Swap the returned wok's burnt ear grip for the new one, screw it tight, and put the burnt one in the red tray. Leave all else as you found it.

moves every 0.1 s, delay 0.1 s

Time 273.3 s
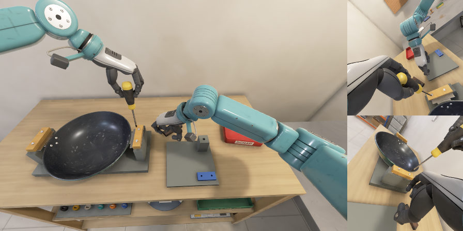C546 R494608327500600500410500543023t516521606i517573608m506544574e582576294 L464567339500600500404500473023t513474624i524436626m507436626e394523282 E497546

L501498500501511500500e506501504
hold
hold
L500500501500499500500t503480494m499508497
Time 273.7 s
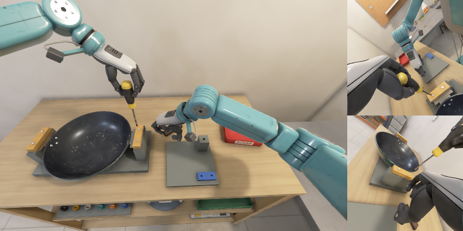C546 R494608327500600500410500543023t516521606i517573608m506544574e582576295 L465565339500600500400500497023t515474625i524436626m507437626e398524286 E497546

R501503508500503500500 Lt503481495m499507497
R503508520500508500500
R505514535500514500500
R506518548500518500500
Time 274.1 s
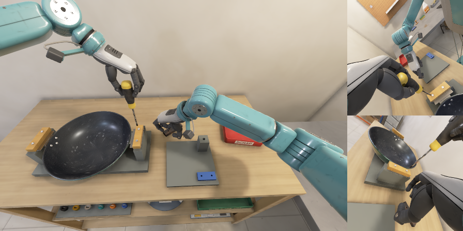C546 R495609331500600500412500547023t516521606i517573608m506544574e581577295 L465565339500600500400500496023t515474625i524436626m506437626e398524286 E497546

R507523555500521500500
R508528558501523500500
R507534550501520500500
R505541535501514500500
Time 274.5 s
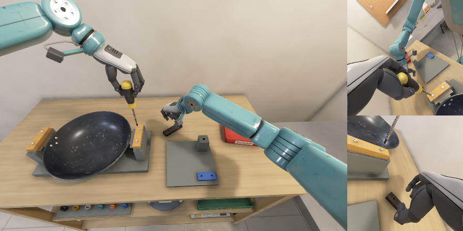C546 R498620356500600499432501573023t516521606i517573608m506544574e574578296 L465565339500600500400500496023t515474625i524436626m506437625e398524285 E497546

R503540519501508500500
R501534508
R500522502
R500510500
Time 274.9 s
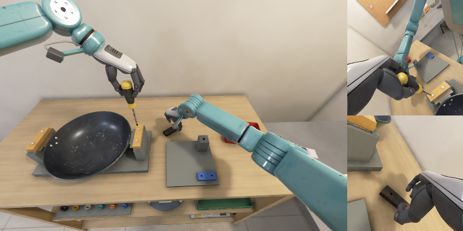C546 R499635363500600499440501580023t516521606i517573608m506544574e566581295 L465565339500600500400500496023t515474625i524436626m506437625e398524285 E497546

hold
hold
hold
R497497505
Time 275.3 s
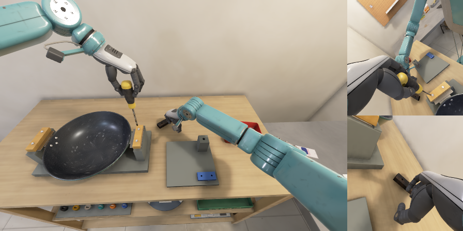C546 R499637363500600500439500580023t516521606i517573608m506544574e565582294 L465565339500600500400500496023t515474625i524436626m506437625e398524285 E497546

R493495511
R491498512500499500500 Lt504481494
R493503510
R497504505
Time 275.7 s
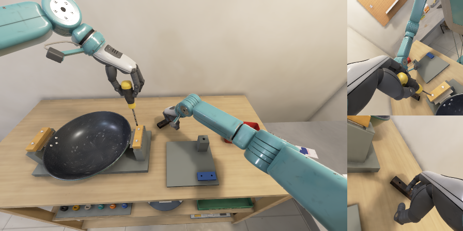C546 R496636367500600499439501579023t516521606i517573608m506544574e561580296 L465565339500600500400500496023t516474625i524436626m506437625e398524285 E497546

Lt503479494m500508497
Lt503477493i498513496
R500500500 Lm499509497
hold
R496498505
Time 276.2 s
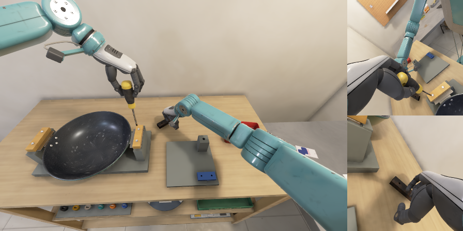C546 R496637368500600499439501579023t516521606i517573608m506544574e559579296 L465565339500600500400500496023t516474624i524436626m506437625e398524285 E497546

R490495515500498500500
R487496519500497500500
R488501517500497500500 Lt502478494m500508497
R491504514
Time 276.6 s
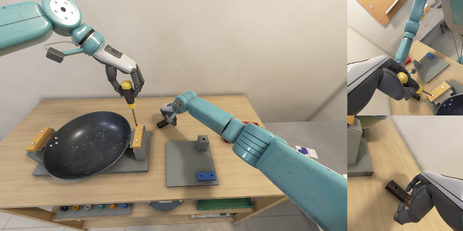C546 R492636372500600499437501578023t516521606i517573608m506544574e550575298 L465565339500600500400500496023t516474624i524436626m505438626e398524285 E497546

R495503509
Lt502479494i499512497m500507497
hold
Lt502481494i498511496
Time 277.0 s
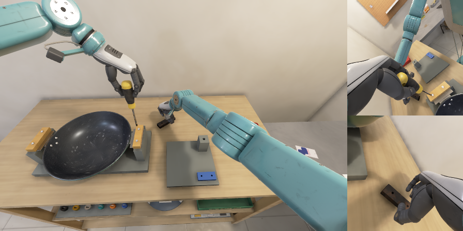C546 R490637376500600499436501577023t516521606i517573608m506544574e537567298 L465565339500600500400500496023t516474625i524436626m505437626e398524285 E497546

Lt502482495i498511496m500506497
R500503500 Lt501483496i498510497
R500507499500501500500 Lt502480495i498511497
R500507499 Lt502478493i498512496m500508497
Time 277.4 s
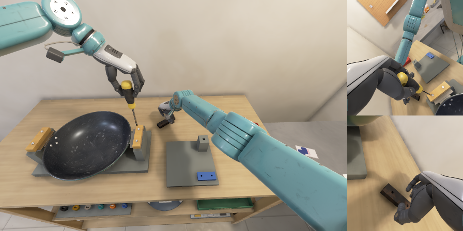C546 R490637376500600499436501577023t516521606i517573608m506544574e536566298 L465565339500600500400500496023t516474625i524436626m506437625e398524285 E497546

hold
R500501500 Lt502479494
Re502502500 Lt502480494
hold
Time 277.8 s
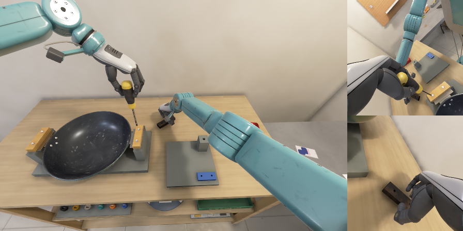C546 R490639376500600499437500577023t516521606i517573608m506544574e534566298 L465565339500600500400500496023t516473624i524435626m506437626e398524285 E497546

hold
Re505505500
R500503500e506510499 L500499499
R500508500e506517499 Le500503501
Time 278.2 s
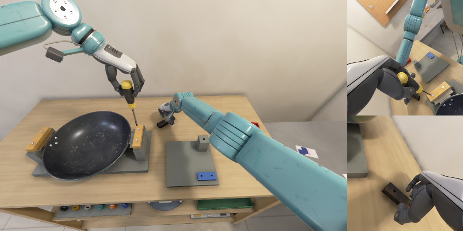C546 R490639376500600499437500577023t516521606i517573608m506544574e536567298 L465565339500600500400500496023t516474624i524435626m506437626e398524285 E497546

R500511500e506522498 Le500505501
R501509500e505522498 L500500501
Re501515497
R500500500
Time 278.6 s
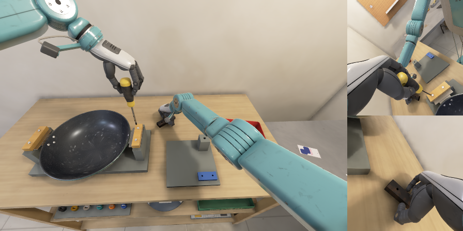C546 R490639375500600499437501577023t516521606i517573608m506544574e538572296 L465562338500600500400500496023t516474624i524435626m506437626e398523284 E497546

hold
R500500500
hold
hold
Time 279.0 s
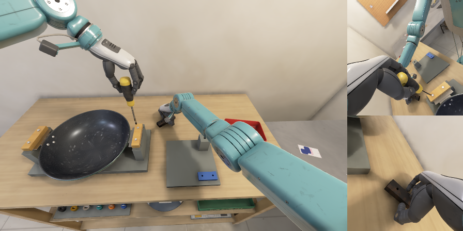C546 R490639375500600499437501577023t516521606i517573608m506544574e538573295 L465562338500600500400500496023t516474624i524435626m506437626e398523284 E497546

Rt501505500i500495500
hold
Ri501494500
Rt500502500i501495500
Ri501495500
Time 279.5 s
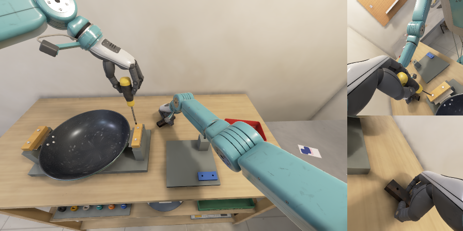C546 R490639375500600499437501577016t517525606i517568608m506544574e538573296 L465562338500600500400500496023t516474624i524435626m506437626e398523285 E497546

Rt500499500i500499499
Rt500500499i500497498m500500499
Rt500505498i500495497m500500497
Rt500508498i501493497
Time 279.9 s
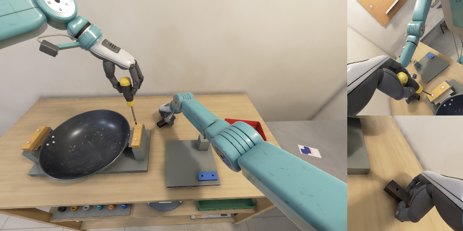C546 R490639375500600499437501577015t517524606i518565608m506544574e538573296 L465562338500600500400500496023t516474624i524435626m506437626e398523285 E497546

Rm500500497
R500499500t501508498i502491497m500500497
R500497500501500500500t501508497m500500497
R500492500i502490496m500500497
